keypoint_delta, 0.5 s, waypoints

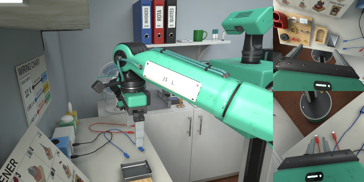R -36 462 991, 38 92 -12, -25 -2 -97, 27. L -14 266 481, 0 100 0, -23 0 97, 110. Base. Camera 523, -1 29 96, 100 3 0

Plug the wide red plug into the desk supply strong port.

R498550505503499507509499506 L500500500500500500500500500 B500500500
